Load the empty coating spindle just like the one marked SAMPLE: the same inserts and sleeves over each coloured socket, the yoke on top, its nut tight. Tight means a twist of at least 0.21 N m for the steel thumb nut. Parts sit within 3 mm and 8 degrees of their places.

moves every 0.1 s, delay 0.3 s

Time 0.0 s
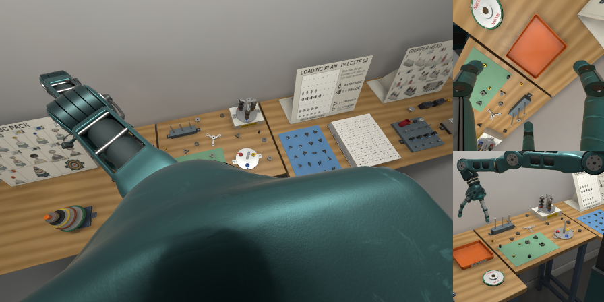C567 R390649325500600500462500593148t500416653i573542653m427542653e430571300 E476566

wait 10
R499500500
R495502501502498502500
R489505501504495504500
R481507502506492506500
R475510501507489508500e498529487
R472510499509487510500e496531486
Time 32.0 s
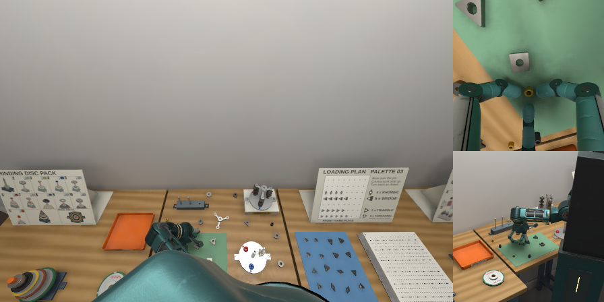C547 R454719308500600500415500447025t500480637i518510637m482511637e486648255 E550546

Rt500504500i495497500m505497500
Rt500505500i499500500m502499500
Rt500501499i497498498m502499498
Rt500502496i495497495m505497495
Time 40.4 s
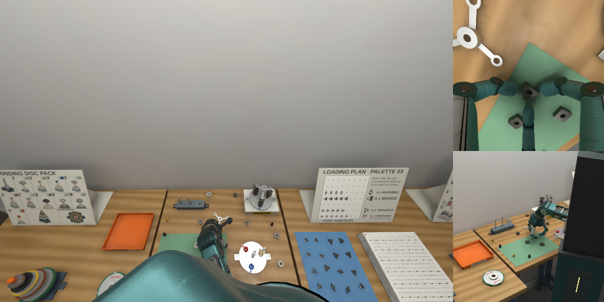C547 R485718309500600500499500400038t500472637i524514636m477513636e510653231 E550546

R500513498t500507500i496498500m504498500
R500511499i496498500m504498500
R500505500t500504500i496498500m504498500
R500503499i496498500m504498500
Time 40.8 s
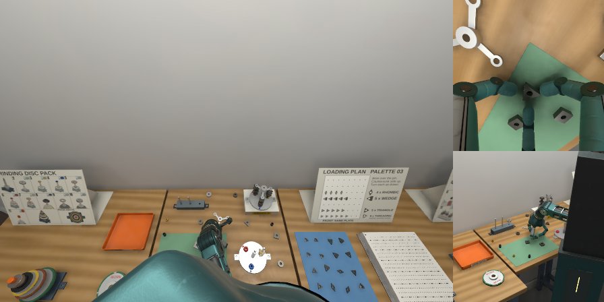C547 R485720309500600500500500400037t500474637i524514636m477513636e510653231 E550546

Rt500502500i496498500m504498500
Rt500503500i496498500m504498500
Rt500503500i496498500m504498500
Rt500503500i496498500m504498500
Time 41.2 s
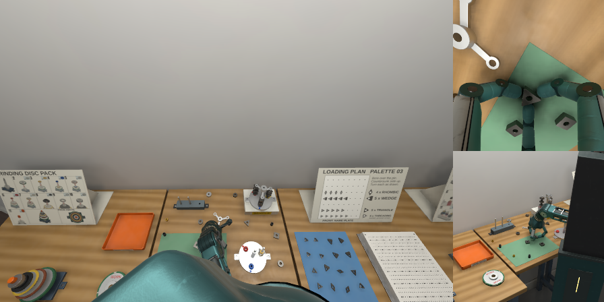C547 R484722309500600501500501400026t500480636i519511636m481511636e510653231 E550546

Rt500503500i501500500m504498500
Rt500499500i499500500m501500500
Rt500501499i497498498m502499498
Rt500503498i494496497m505497497
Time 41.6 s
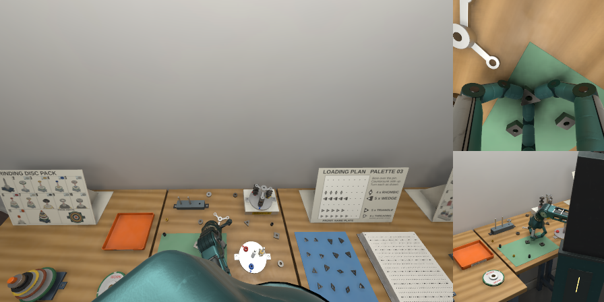C547 R484722309500600501500501400019t500482636i516509636m485509636e510653231 E550546

Rt500504498i493496497m506497497
Ri495497497
Rt500504498i495497497
hold
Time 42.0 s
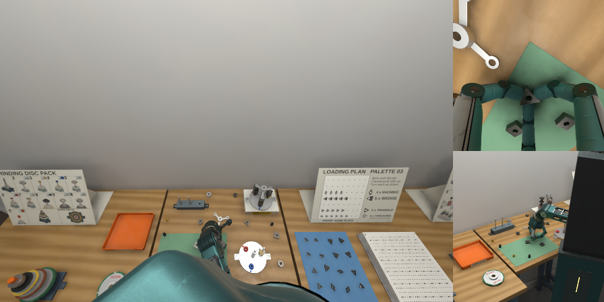C547 R484722309500600500500500400017t500483635i515509635m486508635e510653231 E550546

R501498499
R501493499500501500500
R502485499500504500500
R505477499500507500500
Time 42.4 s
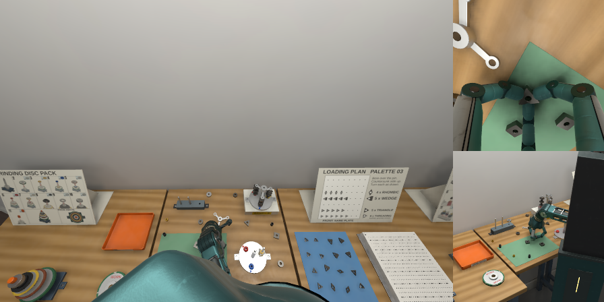C547 R484722309500600500500500400016t500483635i514508635m487508635e510653231 E550546

R515469497500512500500
R525464494500515500500
R533465492500517500500
R539469491499517499500
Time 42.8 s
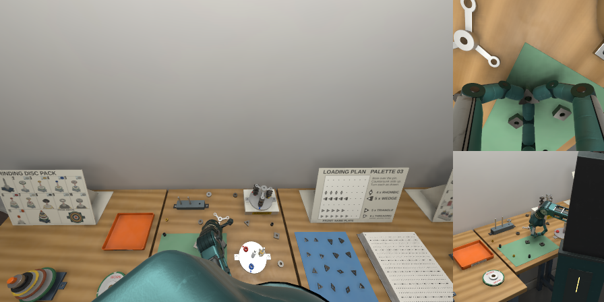C547 R486716308500600500494500400015t500484635i514508635m487508635e510653230 E550546

R543474490499517499500
R545478489499518500500
R546480489500518500500
R547483489500517499500
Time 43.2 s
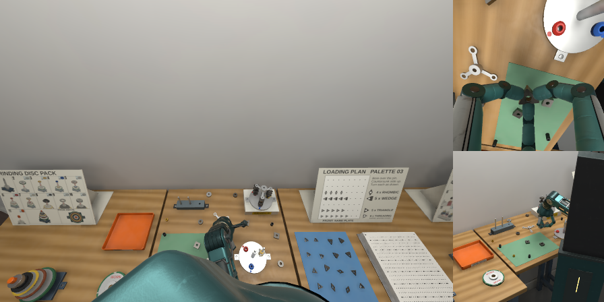C547 R499702305499600501471500404015t500484635i514508635m487508635e511653225 E550546

R548486489499517499500
R548488489499517499500
R543492491500515499500i496496497m505496496
R536497493500513499500
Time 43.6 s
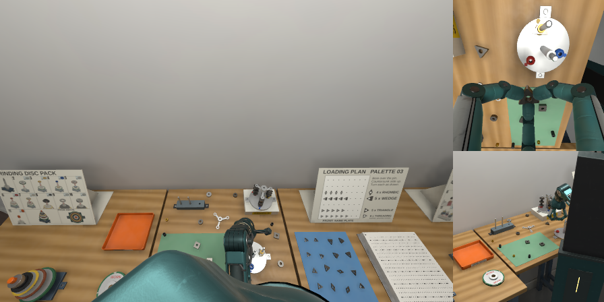C547 R518693300499600501447500415015t500484635i514508635m487508635e508652220 E550546

R523503495500508499500
R512507497499504499500
hold
R501502500500501499500
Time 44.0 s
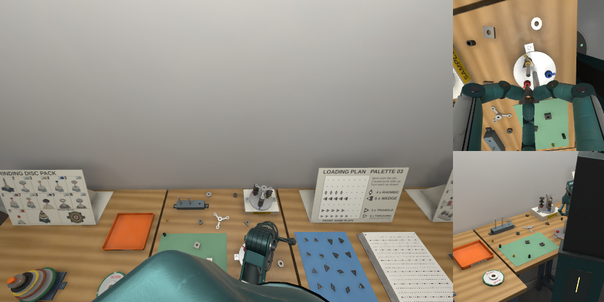C547 R536690295499600501429499429015t500484635i514508635m487508635e504652223 E550546

R500500501i496496498m505496497
R500500500500500499500i496496498m505496497
Ri496496497m505496496
Ri496496497m505496496
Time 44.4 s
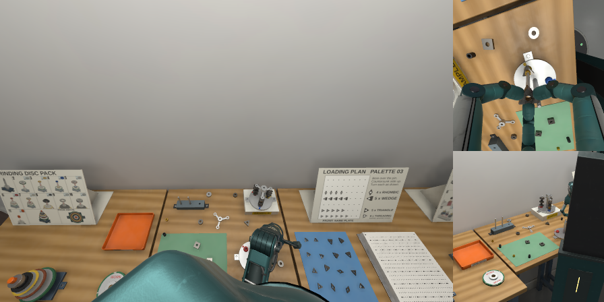C547 R539692294499600500427500432015t500484635i514508635m487508635e503652223 E550546

R500501500i496496497m505496496
R500507501499500502500i496496497m504496496
R501514501i496496497m504496496
R501515501499500502500i496496497m504496497
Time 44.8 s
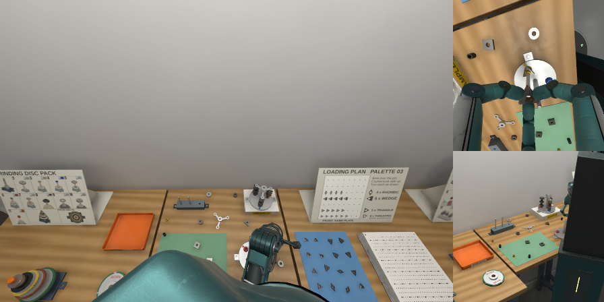C547 R539692294500600500427500432015t500484635i514508635m487507635e503652223 E550546

R500514500i496496497m504496497
R500516500i496496497m504496497
R500521499i496496497m504496497
R499525499500497500500i496496497m504496497
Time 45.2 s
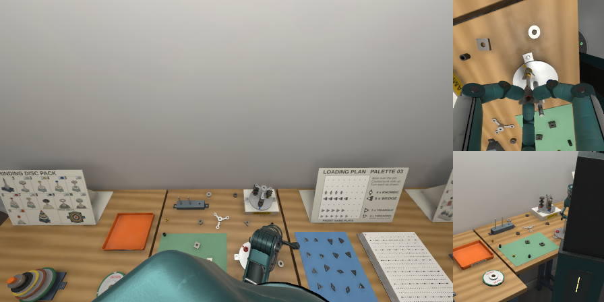C547 R539697294497600498427497432015t500484635i514508635m487508635e503652223 E550546

R499525500500493500500i496496497m504496497
R500519500501492500500i496496497m504496497
R500512500501492500500i496495497m504496497
R500506500i496495497m504496497
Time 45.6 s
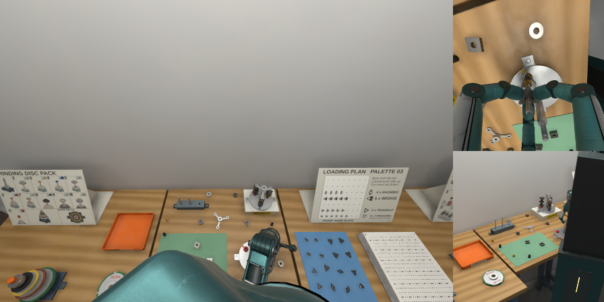C547 R539707294497600498429496430015t500484635i514508635m487508635e503652222 E550546

Ri496495497m504496497
Ri496495497m504495497
Ri496495497m504495497
Rt500503499i497497498m503497498
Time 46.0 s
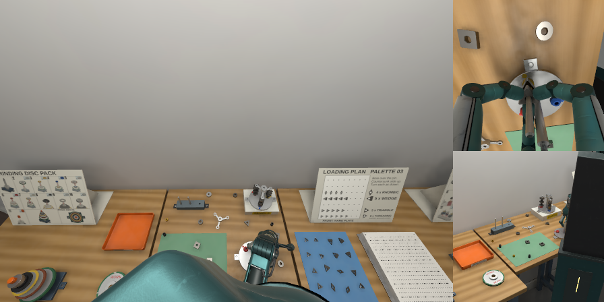C547 R539711294497600498435497424015t500484635i514508635m487508635e502652221 E550546

R500501500t500501499i499499499m501499499
Rt500499500i501500500m499500500
Rt500498500i501501500m499501500
Rt500498500i502501500m498501500
Rt500498500i502501500
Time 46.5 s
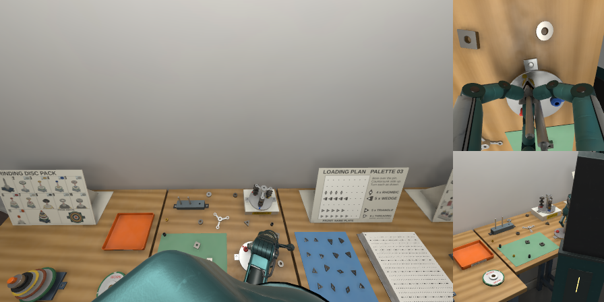C547 R539712294497600498435497424016t500483636i514508636m486508636e502652221 E550546

R500498500t500496500i504502500m496503500
R500495500501503498500
R500491499502507497500m496502500
R500485499t500499501m498501501
R499478500500502500500t500499501i501501501
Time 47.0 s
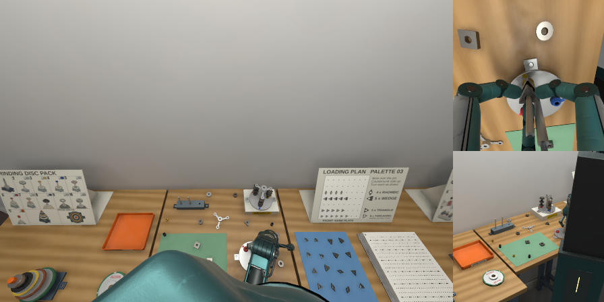C547 R539711294498600499435498424024t500479636i518510636m483510636e502652221 E550546

R498466501
R494458500
R478466498500501500500
R460480497
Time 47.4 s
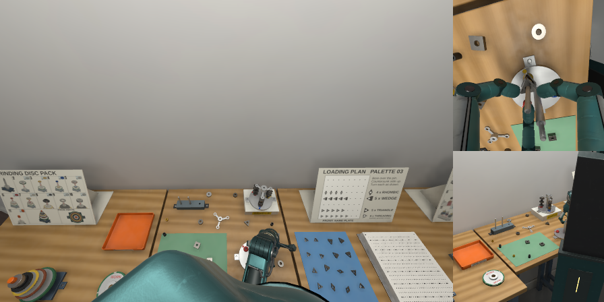C547 R539703294500600500430500428029t500477637i520511636m480511637e502652220 E550546

R449492496499502500500
R446498496
R446503496499502501500
R446505497500502501500
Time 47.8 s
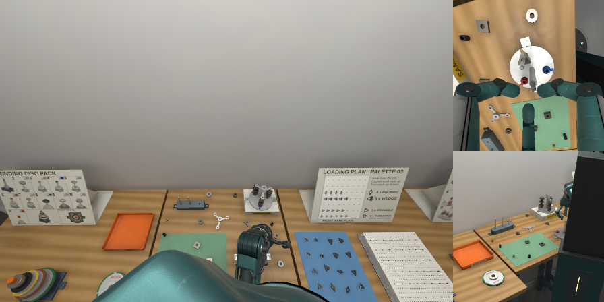C547 R527691294500600501429501429029t500477637i520512637m480511637e505652218 E550546

R446507497500502501500
R446508497499502501500
R447510497499502501500
R447511497
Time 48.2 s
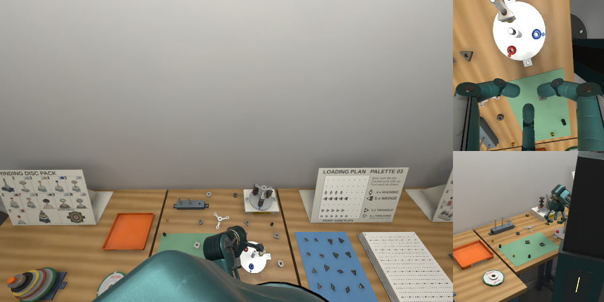C547 R504692293501600501427501431029t500477637i520512637m480511637e513652220 E550546

R446511496499502501500
R447512496
R447513497500502501500
R448514497
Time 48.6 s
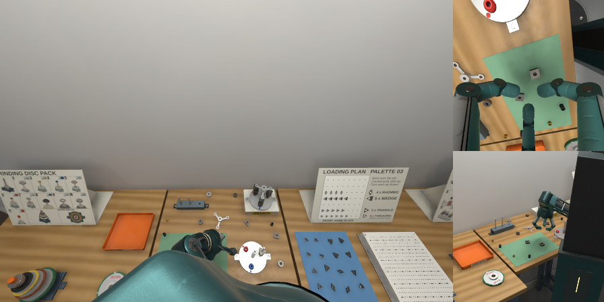C547 R481696292501600501425501433029t500477637i520512637m480511637e512653230 E550546

R448515496499502500500
R449517496499502500500
R450518497500502501500
R452520497
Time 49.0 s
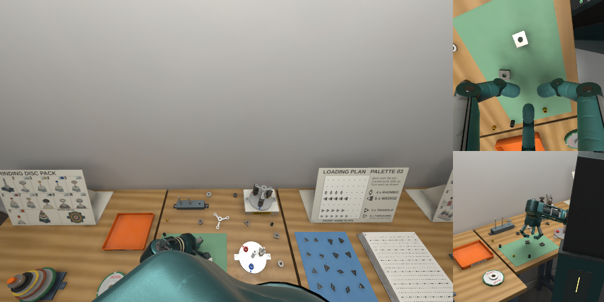C547 R459701291500600501424501435029t500477637i520512637m480511637e501653240 E550546

R458522497500501501500
R465523497499502501500
R479521498
R491516499
